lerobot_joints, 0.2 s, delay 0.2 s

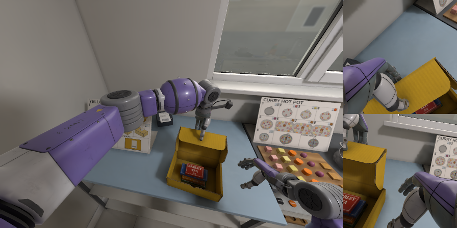R joints 12 26 5 125 37 -74 28, 424 -209 917, 6 41 -91, 99 -13 1, 73, tips 15 3 125, 21 91 126, 4 91 125, -12 92 122. L joints 100 7 -86 63 77 -86 52, 529 -30 989, -51 3 -86, -86 5 51, 40, tips 15 -19 124, 21 -74 125, 4 -74 125, -12 -75 122. Torso joints 489. Base. Camera 139 21 1395, 78 19 -60, 24 -97 0
{"right_j1.pos": 12.3, "right_j2.pos": 25.5, "right_j3.pos": 5.2, "right_j4.pos": 124.6, "right_j5.pos": 36.5, "right_j6.pos": -73.9, "right_j7.pos": 27.9, "right_grip.pos": 76, "right_thumb_x.pos": 14.9, "right_thumb_y.pos": 3.0, "right_thumb_z.pos": 124.8, "right_index_x.pos": 21.0, "right_index_y.pos": 90.5, "right_index_z.pos": 125.6, "right_middle_x.pos": 4.1, "right_middle_y.pos": 90.7, "right_middle_z.pos": 125.5, "right_ring_x.pos": -12.5, "right_ring_y.pos": 91.6, "right_ring_z.pos": 121.8, "left_j1.pos": 100.4, "left_j2.pos": 7.3, "left_j3.pos": -86.0, "left_j4.pos": 62.7, "left_j5.pos": 76.9, "left_j6.pos": -85.5, "left_j7.pos": 52.0, "left_grip.pos": 41, "left_thumb_x.pos": 14.9, "left_thumb_y.pos": -19.4, "left_thumb_z.pos": 124.5, "left_index_x.pos": 21.3, "left_index_y.pos": -73.8, "left_index_z.pos": 125.1, "left_middle_x.pos": 4.2, "left_middle_y.pos": -74.4, "left_middle_z.pos": 124.8, "left_ring_x.pos": -12.4, "left_ring_y.pos": -75.0, "left_ring_z.pos": 122.0, "t1.pos": 488.8, "forward.pos": 0.0, "left.pos": 0.0, "turn_left.pos": 0.0}

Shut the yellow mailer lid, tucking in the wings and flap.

{"right_j1.pos": 12.0, "right_j2.pos": 24.6, "right_j3.pos": 6.0, "right_j4.pos": 124.9, "right_j5.pos": 37.0, "right_j6.pos": -75.8, "right_j7.pos": 27.3, "right_grip.pos": 76, "right_thumb_x.pos": 15.0, "right_thumb_y.pos": 2.8, "right_thumb_z.pos": 124.8, "right_index_x.pos": 21.0, "right_index_y.pos": 90.6, "right_index_z.pos": 125.6, "right_middle_x.pos": 4.1, "right_middle_y.pos": 91.2, "right_middle_z.pos": 125.2, "right_ring_x.pos": -12.5, "right_ring_y.pos": 91.4, "right_ring_z.pos": 121.8, "left_j1.pos": 100.3, "left_j2.pos": 7.2, "left_j3.pos": -86.0, "left_j4.pos": 62.5, "left_j5.pos": 76.8, "left_j6.pos": -85.3, "left_j7.pos": 51.8, "left_grip.pos": 38, "left_thumb_x.pos": 16.0, "left_thumb_y.pos": -23.0, "left_thumb_z.pos": 124.3, "left_index_x.pos": 21.3, "left_index_y.pos": -73.3, "left_index_z.pos": 125.0, "left_middle_x.pos": 4.3, "left_middle_y.pos": -74.5, "left_middle_z.pos": 124.7, "left_ring_x.pos": -12.3, "left_ring_y.pos": -75.1, "left_ring_z.pos": 122.0, "t1.pos": 488.8, "forward.pos": 0.0, "left.pos": -0.1, "turn_left.pos": 0.0}
